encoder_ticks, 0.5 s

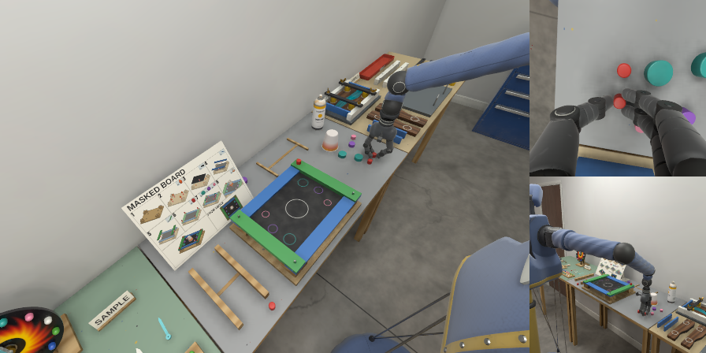R joints 91 91 -120 100 -62 -5 98, 466 -764 905, 0 0 -100, 100 0 0, 12, tips 0 -18 177, 15 16 179, -15 17 178. Torso joints 884. Base. Camera 375 257 1773, 41 -53 -74, -83 -55 -7
3088,3084,683,3188,1344,1991,3161,12,0,-18,177,15,16,179,-15,17,178,884,0,0,2048

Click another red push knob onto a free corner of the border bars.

3088,3084,683,3188,1344,1991,3161,0,0,-8,173,15,7,176,-15,10,176,884,0,0,2048
